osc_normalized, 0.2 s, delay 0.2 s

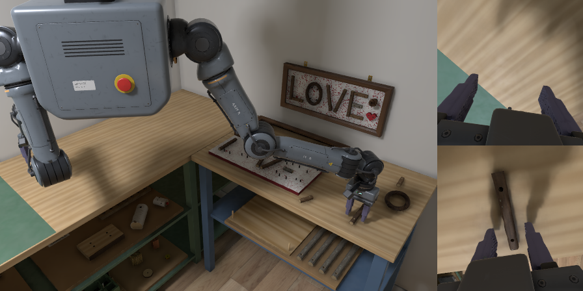R -16 -756 27, 0 0 -100, -71 -71 0, 44. L 286 390 130, 0 0 -100, -14 -99 0, 94. Base. Camera -892 -227 869, 85 -5 -52, -7 -100 -2

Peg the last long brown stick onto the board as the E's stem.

[0.000, 0.000, -0.016, 0.000, 0.000, 0.000, 0.51, 0.000, 0.000, 0.000, 0.000, 0.000, 0.000, -1.00, 0.000, 0.000, 0.000]
